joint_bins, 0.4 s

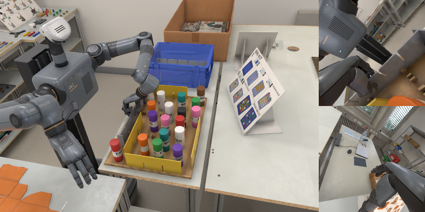R joints 77 119 -58 96 -86 78 -149, 482 -478 1228, -1 1 -100, 87 -49 -1, 96, tips 17 -13 122, 29 106 123, 6 107 125, -18 107 121. L joints 80 60 -72 119 135 -83 -106, 367 49 987, -3 -21 -98, 99 11 -5, 14, tips 17 -31 123, 25 -62 125, 6 -62 125, -13 -40 67. Torso joints 651. Camera 957 -864 1895, -33 70 -63, 93 36 -8

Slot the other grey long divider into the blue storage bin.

126 130 126 131 129 124 129 255 128 128 128 128 128 128 128 128 128 128 128 128 126 127 125 128 125 130 126 38 128 128 128 128 128 128 128 128 128 128 128 128 133
